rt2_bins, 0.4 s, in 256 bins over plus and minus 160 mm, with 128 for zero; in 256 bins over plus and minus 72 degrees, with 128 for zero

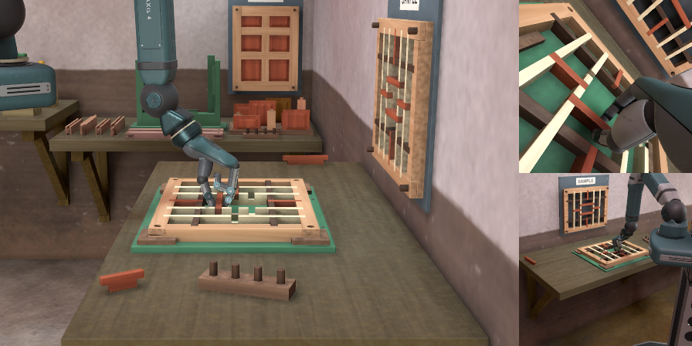R 332 -358 30, -7 -8 -99, 70 -72 1, 1, tips 15 35 123, 16 57 125, 6 45 63. Base. Camera -569 -1422 413, 67 71 -22, 73 -69 1

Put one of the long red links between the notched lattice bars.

0 128 128 133 128 128 128 231 128 121 129 128 135 129 128 128 128 128 128 128
